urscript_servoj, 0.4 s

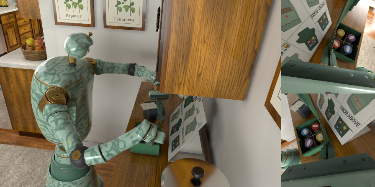R joints 64 42 -33 86 125 -103 -13, 598 -217 141, 19 69 -70, 96 -27 0, 2. L joints 87 34 -72 91 113 -69 -2, 593 37 140, 21 -66 -72, -95 -30 -1, 2. Torso joints 312. Base. Camera 632 -1121 859, -12 88 -47, 99 16 4
servoj([1.1192, 0.7377, -0.5724, 1.4936, 2.1868, -1.7918, -0.2215]) # right
rq_move(250) # right
servoj([1.5172, 0.5892, -1.2648, 1.5957, 1.9648, -1.1987, -0.0293]) # left
rq_move(250) # left
set_torso([0.312])
set_base([0.000, 0.000, 0.0000])

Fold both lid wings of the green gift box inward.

servoj([0.9761, 0.8642, -0.5740, 1.9262, 1.7308, -1.4947, 0.3656]) # right
rq_move(255) # right
servoj([1.6159, 0.6026, -1.4301, 1.9126, 1.4101, -1.1956, 0.9386]) # left
rq_move(255) # left
set_base([0.000, 0.000, 0.0004])
